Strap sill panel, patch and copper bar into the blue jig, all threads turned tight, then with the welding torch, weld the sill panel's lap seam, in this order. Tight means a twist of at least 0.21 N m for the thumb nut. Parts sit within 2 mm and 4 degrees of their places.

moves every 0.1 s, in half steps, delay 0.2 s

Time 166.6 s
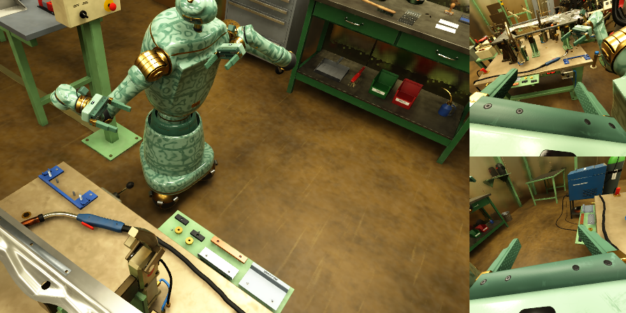C544 R424714504596522481481501402110e385755560 L502688565445529422433542562110e587711634

hold
R499494502e486486515 L499492502
R498478504e462456537 L496478503e494478508
R496462505498500499500e449430546 L496460505498500499500e489462514
R496452503e450420540 L496450505e488454516
R500452500e457424530 L499450502e488454516
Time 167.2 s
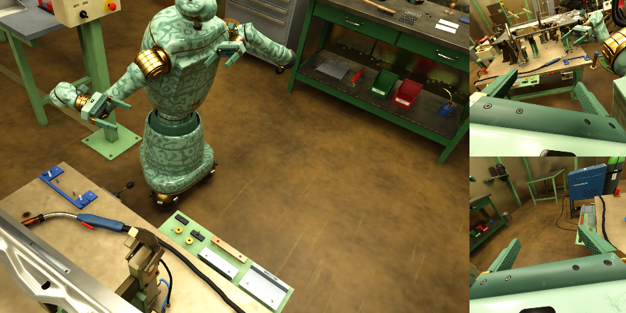C544 R423708504596521481481500402110e378747565 L501681565445529421434542562110e586707635

R503456499e464430525 L503458499e489460519
R503472499e471440524 L504474497e490474522
R502488501502500501500e480460519 L504490497502500501500
Re491484509
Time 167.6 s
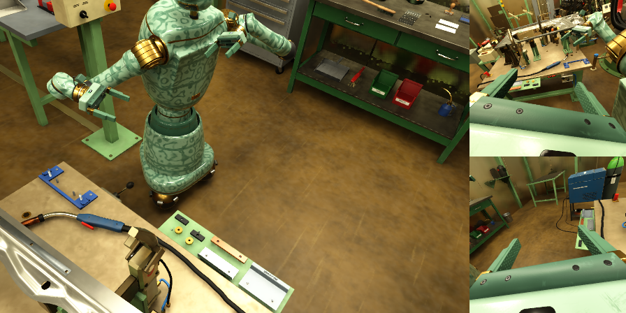C544 R424701504596521481481500402110e370732571 L502674565445529421434542562110e584699639

R501500498
hold
hold
hold
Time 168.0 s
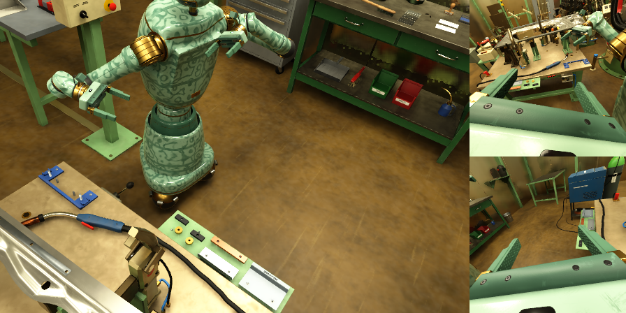C544 R424701504596522482481501402110e369730572 L502674564445529422433541562110e583698640

R502502501
R506506496503500499500
R514514494508498497500
R523520489511498496500e511516486
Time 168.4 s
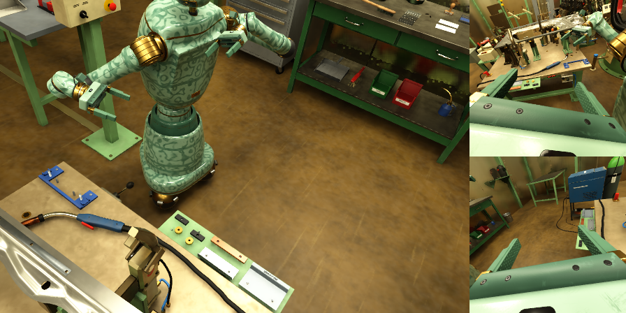C544 R425702503596522482481503402110e369730572 L502674565445529422433541562110e583698640

R531526486514498498500e518524480
R543532485517496497500e521522475
R552538485520494496500e525524472
R561542485523494498500e531528468
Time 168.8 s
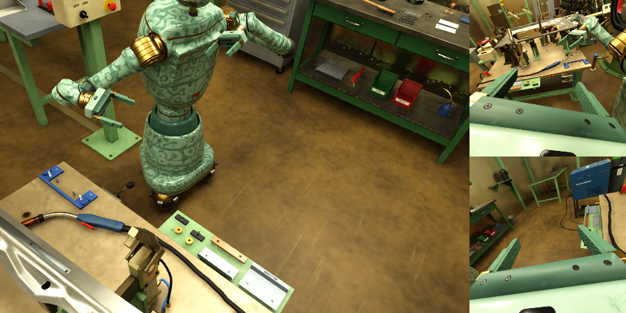C544 R433708500597520487484514402110e372734568 L502674565445529422433541562110e583698640

R574544484524494501500e536528462
R584544487523492502500e538526458
R595546492525490503500e544528455
R604544497526488506500e548526452
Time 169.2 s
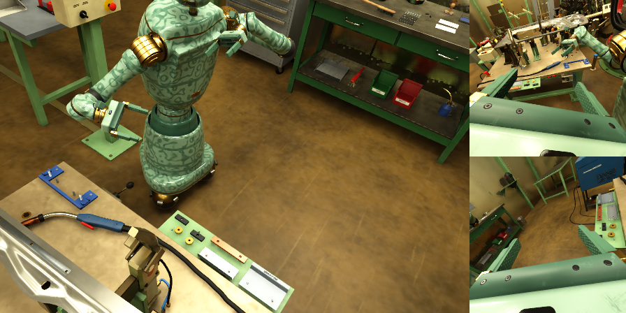C544 R447717497598521496489530405110e380740560 L502674565445529422433541562110e583698640

R615542504525488508500e554522448
R621538511523486511500e557518445
R624534519522486515500e560514444
R625532527518488518500e563510444
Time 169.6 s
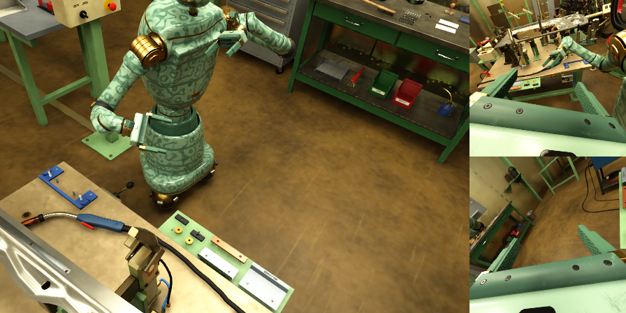C544 R471726498596525510497547412110e391745549 L502674565445529422433541562110e583698640

R623530535515488520500e563504444
R621526540509488522500e563496442
R616524545504490524500e565490443
R608524547500492527500e564484444
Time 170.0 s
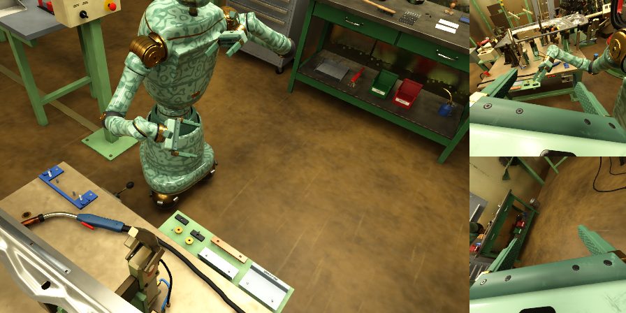C544 R498732505590537524499557418110e404746537 L502674565445529422433541562110e583698640

R597524547496494527500e561478447
R585524545492496525500e557474450
R575526543488498525500e552470452
R565526536484502524500e548464454
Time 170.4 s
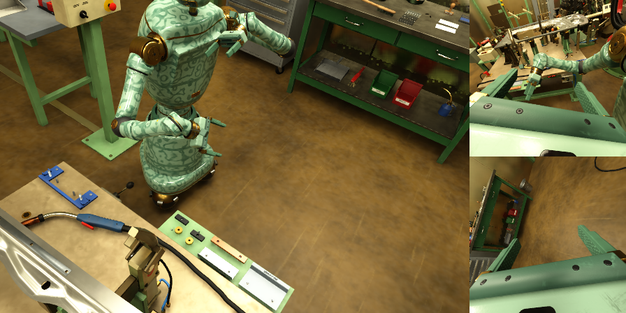C544 R520738515580554528493554416110e418742525 L502674565445529422433541562110e583698640

R555526529482504523500e545462457
R545526522480504519500e541460462
R536528513478506518500e537458465
R528526507477508516500e531458468
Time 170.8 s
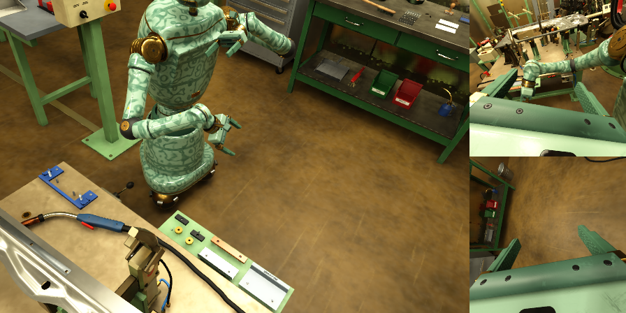C544 R533744522569569519484541410110e428734516 L502674565445529422433541562110e583698640

R521524499476508513500e527458471
R515520492477508511500e521458475
R511518487479508508500e519462478
R505516485480508506500e516464481
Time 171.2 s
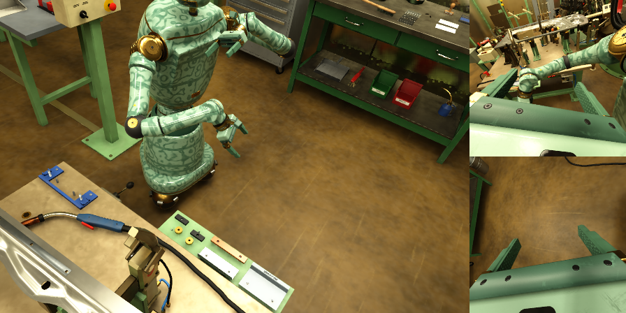C544 R538750522562578503475523406110e434725510 L502674565445529422433541562110e583698640

R502514483481508507500e512466484
R500512482482508505500e511468486
R500510482485506504500e508474488
R499506484488504501500e507480490
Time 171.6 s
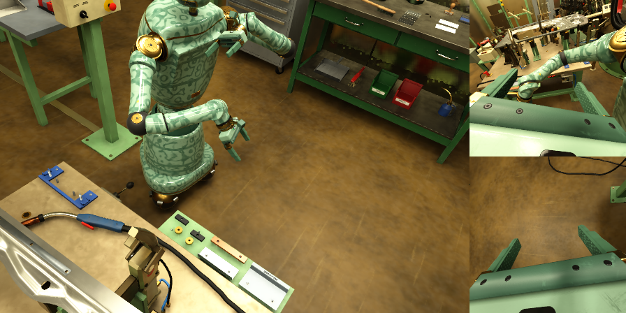C544 R539753519558580488469508405110e437717506 L502674565445529422433541562110e583698640

R499504488490504502500e503482493
R497502492493504501500e504486495
R498500495496502500500
hold
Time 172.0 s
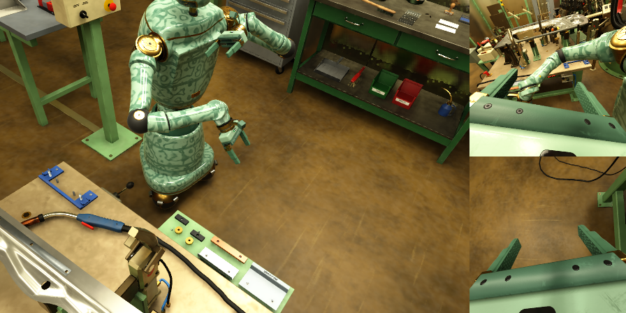C544 R539755516557580480466501406110e438714504 L502674565445529422433541562110e583698640

hold
hold
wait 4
B502500499
B503500498
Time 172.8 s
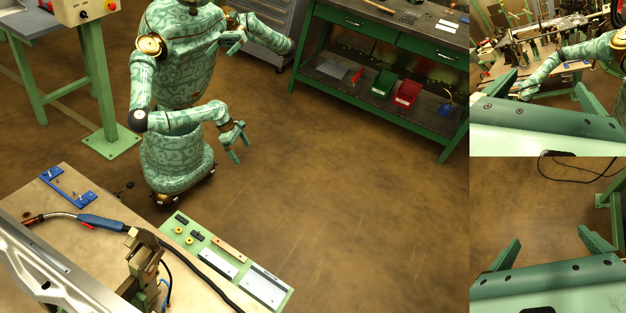C544 R539755516557580480466500406110e438714504 L502674565445529422433541562110e583698640

B504501498
B505501498
B506500497
B507500496
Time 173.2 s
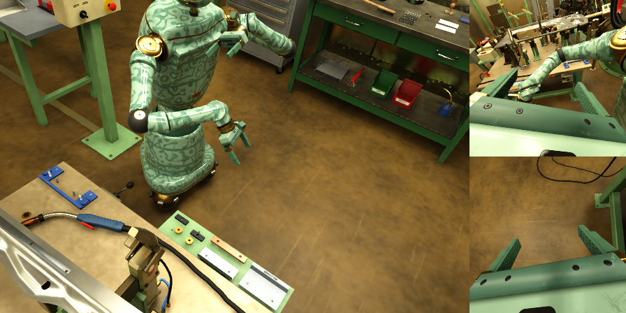C544 R540755514557580479465500406110e439714503 L503674563445529422434541562110e585698638

B509501496
B510501496
B511501495
B512501494
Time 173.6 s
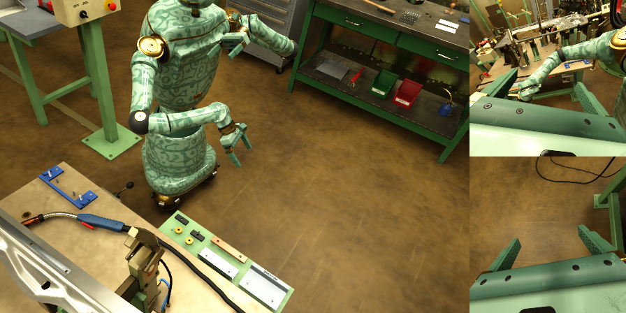C544 R541755511556580478464500407110e440714501 L505674560444529423434541563110e588698634

B512501494
B513501494
B515502493
B516502492
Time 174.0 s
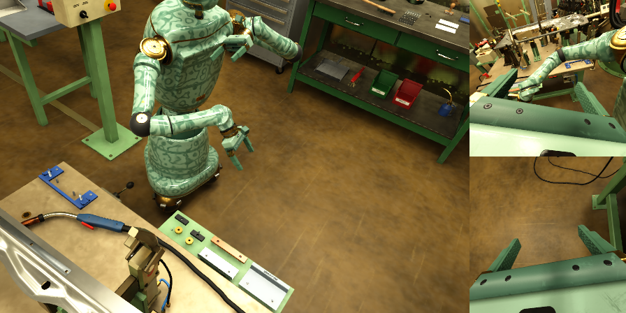C544 R543755506556580478463500407110e442714499 L508674557442529424436541564110e592698629

B516501492
B517501492
B519502491
B519502491
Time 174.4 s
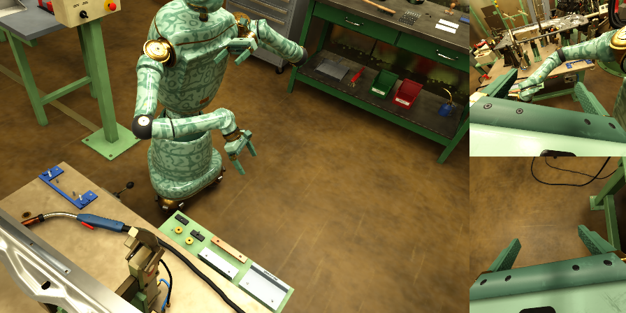C544 R546755499555580476460500408110e444713495 L512674550440529425437541566110e597698622

B520502491
B521502490
B521502489
B521502489
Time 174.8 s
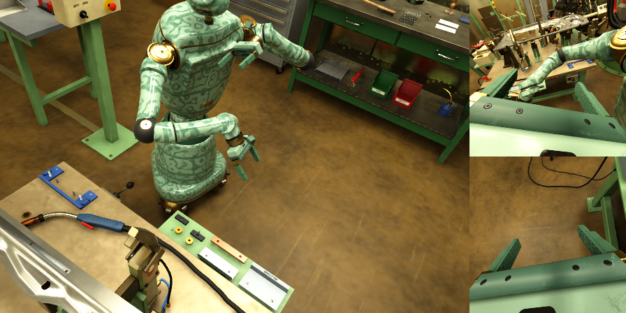C544 R549755491555580474457500410110e447713490 L516674544438529427439541568110e603698612

B523502489
B523502489
B524502489
B524502489
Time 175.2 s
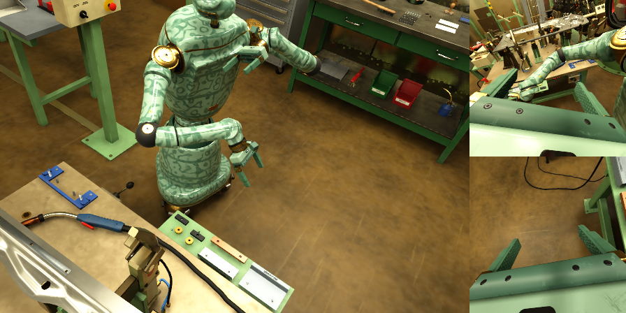C544 R552755483554580473454500411110e450713485 L521674536436529429442541570110e610698602

B524502488
B525502488
B525502488
B526502488
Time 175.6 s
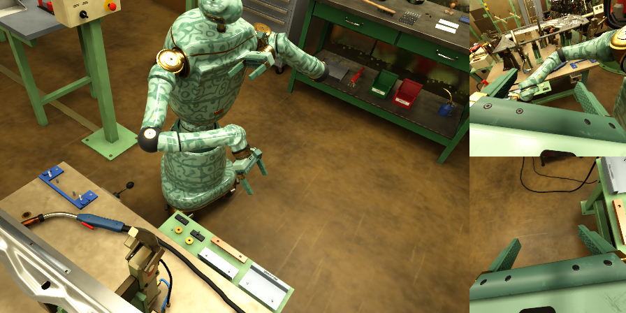C544 R554755474553580471452500412110e453714479 L525674528434529431444541572110e617698590

B526502488
B525502488
B526502487
B526502487
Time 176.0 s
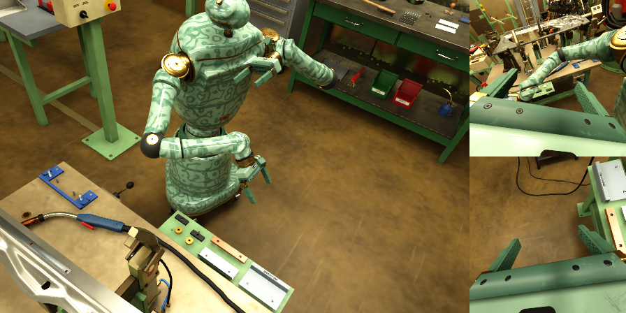C544 R557755464552580469449500414110e456714472 L530674519431529433446541574110e624698578

B526502487
B526503488
B527503488
B526502487
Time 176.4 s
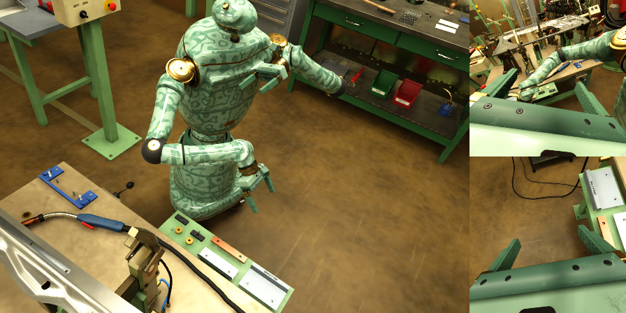C544 R559755453551580467445500416110e458713465 L534674510429529436449541576110e631698564

B526502487
B526502488
R500498500 B525502488
B525502488
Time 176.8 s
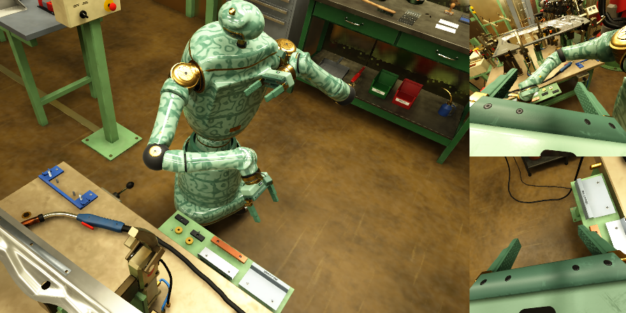C544 R561755443549580465442500418110e461713458 L538674500427529439452541577110e637698551

B525502488
B524502488
B524502488
B523502489
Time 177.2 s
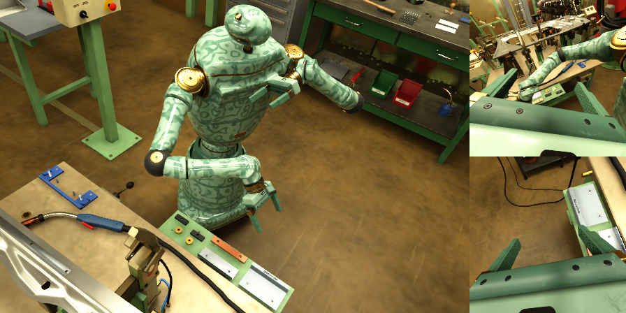C544 R563755431548580463439500421110e463713452 L542674489424529442455541579110e642698538

B523502489
B522502489
B522502490
B521502490
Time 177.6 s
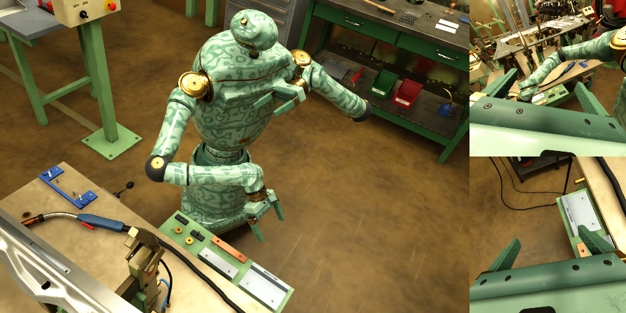C544 R563755422547580462436500423110e464713446 L545674481422529444458541581110e646698526

B520502490
B519502491
B519502491
B518501492
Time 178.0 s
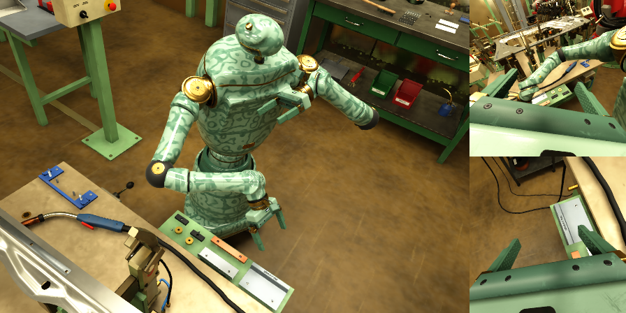C544 R564755414546580461434500425110e466713440 L547674473421529447460541582110e650698515

B517501492
B516502492
B515502493
B514501493
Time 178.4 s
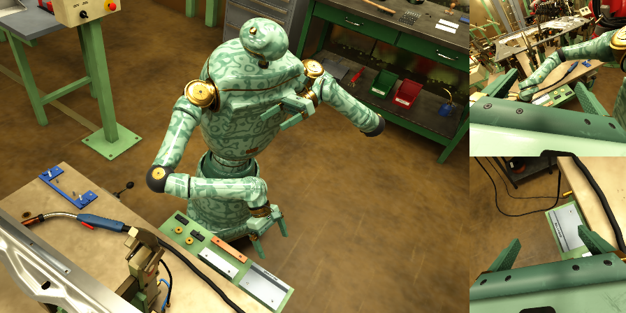C544 R564755408545580460433500426110e467713436 L549674467420529448462541583110e653698506

B513501493
B512501494
B511501495
B510501495
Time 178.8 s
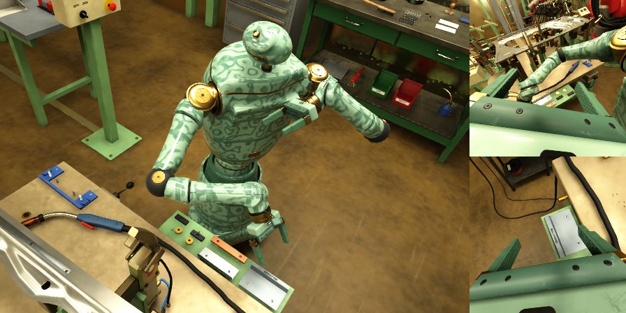C544 R565755402544580459431500427110e467713432 L550674462419529450463541583110e655698499

B509501496
B508501497
B507500497
B505500497
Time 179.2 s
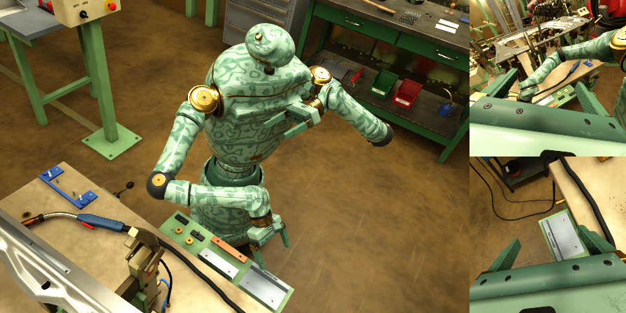C544 R565755398543580458430500428110e468713430 L551674458418529451464541584110e656698494

B504501497
B503501498
B503500499
hold
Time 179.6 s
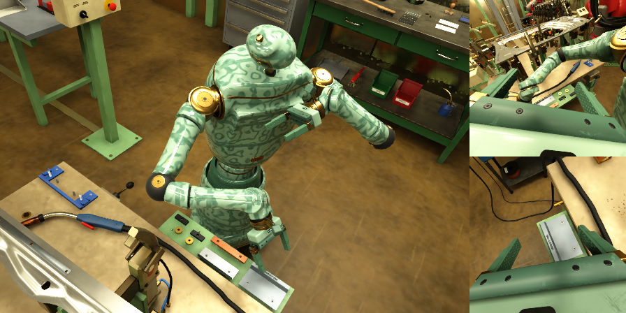C544 R565755397543580458430500429110e468713429 L552674457418529451465541584110e657698492

hold
hold
hold
hold
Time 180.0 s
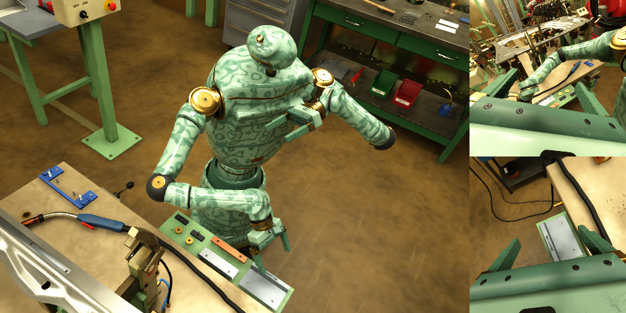C544 R565755396543580458430500429110e468713428 L551674457418529452465541584110e657698491

R501512503505498509491 L529500514
R503526504507496517476 L560498527
R505538504510494525500 L586498537
R502546505513494528486 L594498541
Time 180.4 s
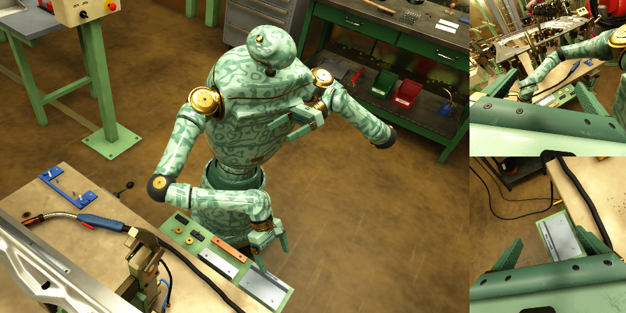C544 R565759397537585462432497427086e471713427 L560674460418529451465541584110e662700497

R501546507514494531500 L597498542
R503546508514494531486e557484483 L601498544
R504546506514494531500e560476482 L603500545
R502544505514494531485e562476486 L602500542
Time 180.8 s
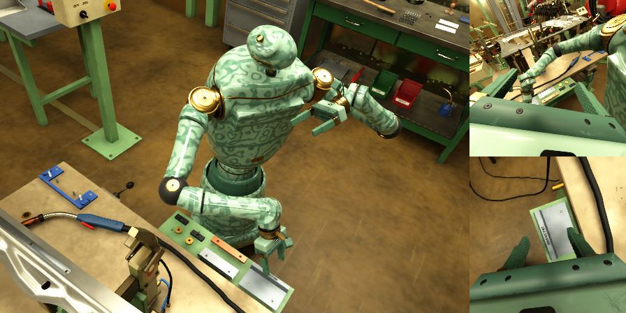C544 R566769398518594472437490423058e481711424 L581674469418529451465541584110e674703519

R500544504514494531500e564484491 L600498541
R500542504515494529491 L597498542e507510614
R500536504512496526500 L586500539
R500526504510496520500 L571500532
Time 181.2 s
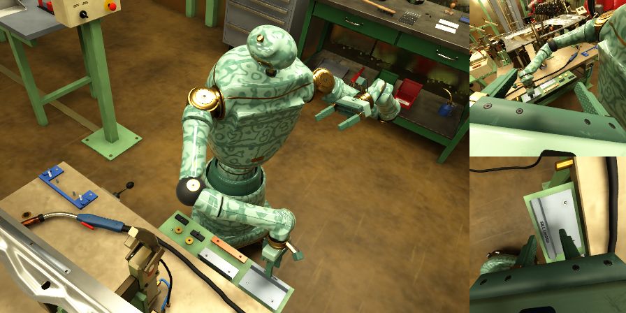C544 R566779399498598483444484419034e495708422 L602674477418529451465541584110e679706546

R500514504506498512500 L540498519500502500500
R499504502
hold
hold
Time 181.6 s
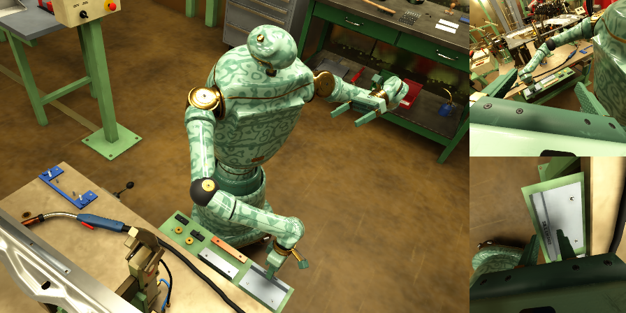C544 R566782400491599486446483417034e502708422 L609674480417529452465541584110e678707555

R499514502
R496526503500498500500
R496530503
R497524501
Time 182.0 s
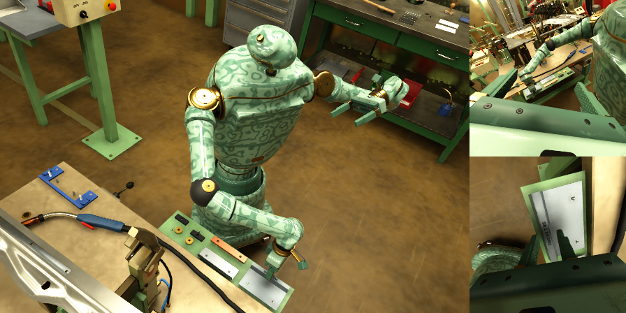C544 R566785400491599486446483417034e502710423 L609674480417529452465541584110e678706555

R499514502
hold
hold
hold
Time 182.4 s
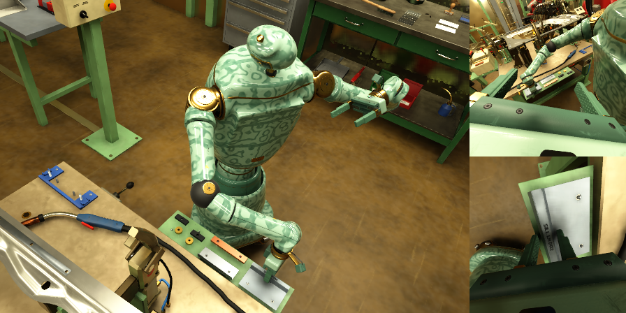C544 R566788400491599486447483417034e502712424 L609674480417529452465541584110e678706555

hold
R500500500
R500504500
R500506500
R500506500
R499504502
R499504502
